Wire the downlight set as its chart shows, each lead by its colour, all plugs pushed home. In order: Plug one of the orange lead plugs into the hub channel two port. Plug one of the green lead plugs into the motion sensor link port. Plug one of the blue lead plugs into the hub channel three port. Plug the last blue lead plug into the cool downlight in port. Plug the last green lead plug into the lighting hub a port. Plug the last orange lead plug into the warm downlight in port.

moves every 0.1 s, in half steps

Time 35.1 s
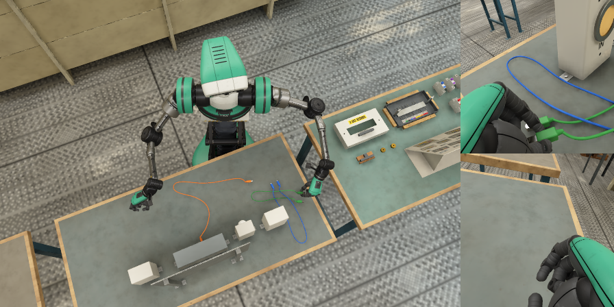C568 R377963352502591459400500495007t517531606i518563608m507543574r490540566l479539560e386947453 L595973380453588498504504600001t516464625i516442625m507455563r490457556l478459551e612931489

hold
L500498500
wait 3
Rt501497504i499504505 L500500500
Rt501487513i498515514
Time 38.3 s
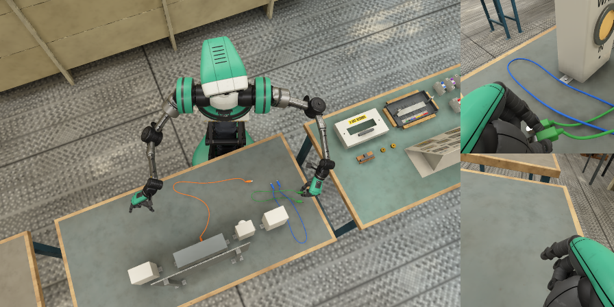C568 R377963352502591459400500495072t515488623i515606624m506544574r490540566l479539560e386947453 L595972380453588499504504600001t517464624i516442625m507455563r490457556l478458551e612930489

R577486518495490487500t500514502i500485502 L407482508474508489500
R596484524493486483500t500515501i500484501 L383476514467510485500t502485495i503515494
R594482523493486483500t500511500i500488500 L385474518467512488500t501487496i502514495
R594484523494486480500t500509500i500489500e512516505 L387476517468514490500
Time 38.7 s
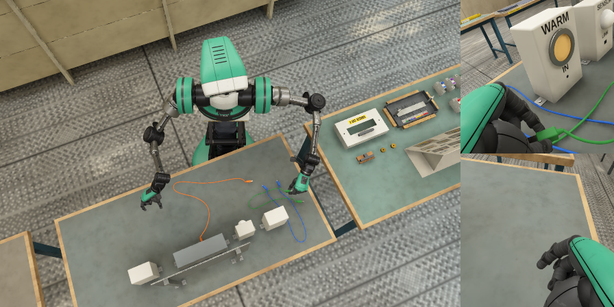C568 R394960356514588455401509486046t515504625i515588625m506544574r490540566l479539560e389951455 L575968382461591483511523597001t517464625i516442625m507455563r490457556l478458551e612931496

R595482522494486480500t500511500i500488500 L388476518469516489500t501486496
R594482523497486481500t500511500i500488500 L389474517470518491500
R594480523497484481500t500509500i500488500 L390474519469520493500
R594480523497486481500t500509500i500495500 L392476518471524497500t501485495i502515495
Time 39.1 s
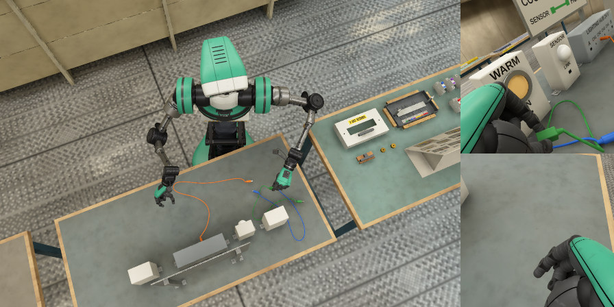C568 R414957361530584455405521476027t515516625i515573626m506544574r490540566l479539560e393955455 L553963384465588468525542587001t517464625i516442625m507455563r490457556l478458551e611934498

R595482522497486481500t500509500i500495500 L396476516473528501500t501486495i502514495
R595484522497486481500t501507498i501490498m500500499r500500499l500500499e529514491 L402476511475530504500t501483494i503516494
R594484520497486481500t500501500i500498500m499500500r501500500l500499500e529512491 L408478505478532505500t502481493i504519492
R594484520497486481500t500504499i500497499e535514489 L418482498481532510500t502478491i504522490
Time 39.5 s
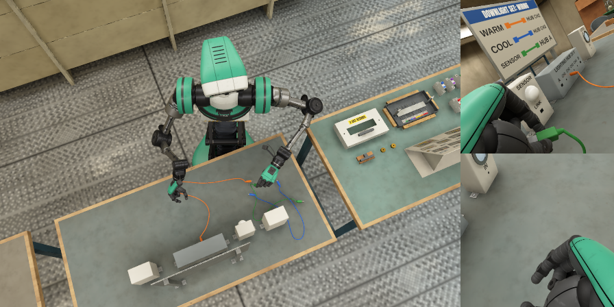C568 R435953365545578456411533467014t516525624i516564625m506544574r490540566l479539559e399958453 L531957387457581461541556572001t517464625i517442626m507455563r490457556l478458551e610937492

R596484519499484480500t501513497i501490497m500500498r500500498l500500498e539514488 L429486490484532513500t502476490i503524489e485524454
R596486519499484480500t500501500i499500500m501500500r499500500l500501500e543514487 L441490482489532517500t503473488i502527486e463562456
R595486518500486482500i499506501m500500501l500500501e544512488 L446490474491532521500t503472488i502528486e440590459
R597490517500488482500e546512489 L450496470492532523500t504472487e423596457
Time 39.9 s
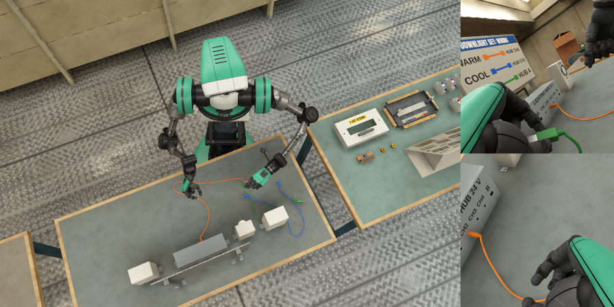C568 R455950369559570461420543458010t516528624i516564625m506544574r490540565l479539559e408961451 L517955384440572466549567555000t517464625i517442625m507455563r490457556l478458551e603947483

R596490515500488482500e548510488 L456496464492532524500e417584449
R596492515500486482500e547510491 L461500460496530527500
R598494514500486482500e550508492 L466504452496528527500
R600494513500486482500e536500488 L470506448497526529500
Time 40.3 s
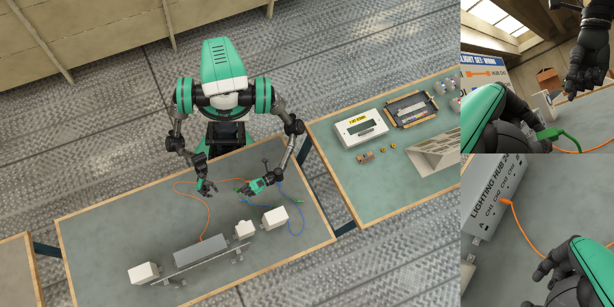C568 R476948373571562467431552451015t515526624i515568625m506544575r490540566l478539560e418962449 L508954376421558478546578541000t517464624i516442625m507455562r490457556l478458551e586962471

R592498512501488484500e513488482 L474506450499524528500
R556498507e499486485 L483504468500516518500
R520498503e496492493
L500500500
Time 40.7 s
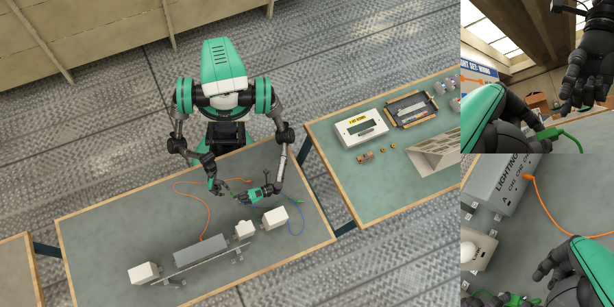C568 R489948374577557471437557447015t515526624i515568625m506544575r490540566l478539560e420961446 L504954369412546489540585535000t517464624i516442625m507455562r490457556l478458551e575964462

L501498502t503479492i503520491
Lt502487496i502513495
hold
R497500499
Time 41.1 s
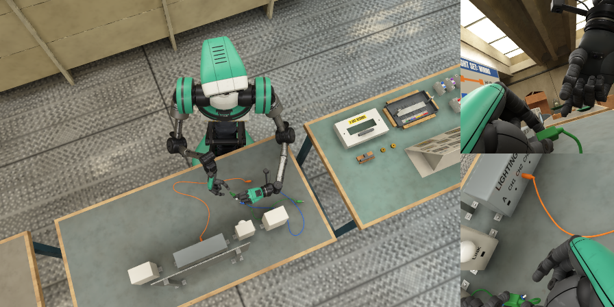C568 R489947374577557471437557447015t515526624i515568625m506544575r490540566l478539560e420961446 L504954370412547488540584535001t518464625i516442625m507455562r490457556l478458551e575964462

R497500499
hold
hold
hold
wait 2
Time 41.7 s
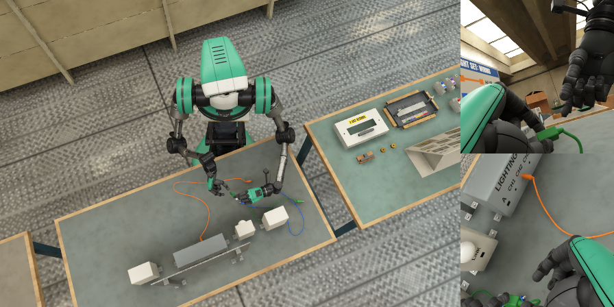C568 R488948374577557471437557447015t515526624i515568625m506544575r490540566l478539560e419961446 L504954370412547488540584535001t518465625i516442625m507455562r490457556l478458551e575964462

R526512489507492501500e510488485
R548526479514488504500e514472470
R548532484e509476475
R532530497504496503500e499490489
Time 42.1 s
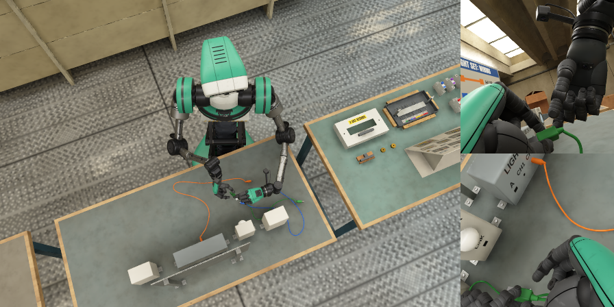C568 R496953371577560478439559448015t515526624i515568625m506544575r490540566l478539560e421957442 L504954369412547488540584536001t518465625i516442625m507455562r490457556l478458551e575964462

R515518503e495498498
R505504502
hold
hold
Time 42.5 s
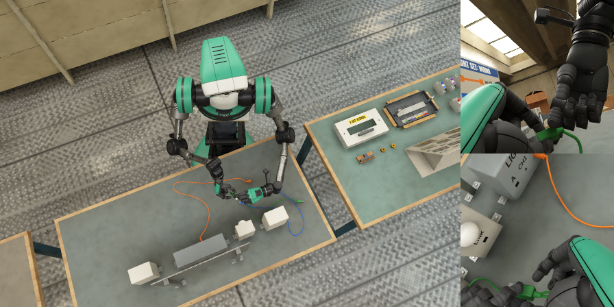C568 R497954372577560479439559447015t515526624i515568625m506544575r490540566l478539560e421956441 L504954370412547488540584535001t518465625i516442625m507455562r490457556l478458551e575964462

hold
Lt500486495
hold
R499498503
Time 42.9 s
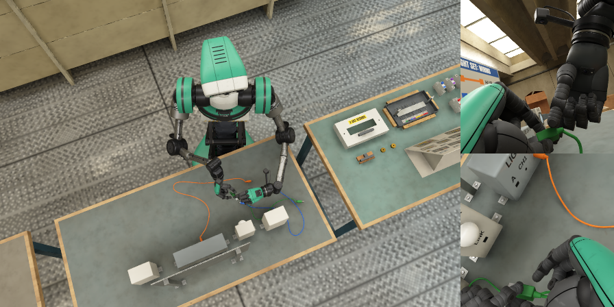C568 R497954372577560479439559447015t515526624i515568625m506544575r490540566l478539560e421956441 L504954370412547488540584535001t518465625i516442625m507455562r490457556l478458551e575964462

hold
R501500502
hold
hold
R502500499498502501500
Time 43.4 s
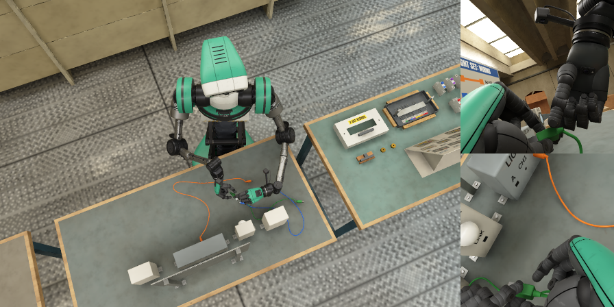C568 R498954372577560479439559447015t515526624i515568625m506544575r490540566l478539560e421957442 L504954370412547488540584535001t518465625i516442625m507455562r490457556l478458551e575964462

R504502498t500503500i500499500
R504502500t500505500i500497500
Rt500505500
Rt500504500i500497500
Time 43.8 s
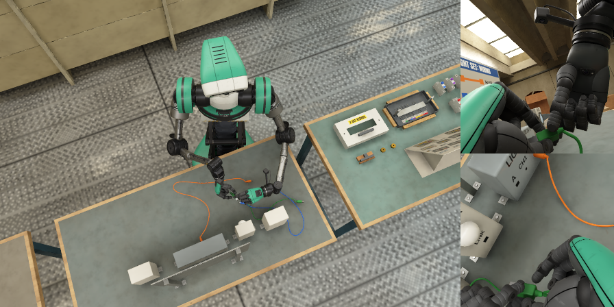C568 R498955372576561478438558447009t515530624i516566625m506544574r490540566l478539560e421957442 L504954370412547488540584535001t518465625i516442625m507455562r490457556l478458551e575964462

Rt500504500i500497500
Rt500504500i500497500
Rt500504500i500496500
Rt500499500
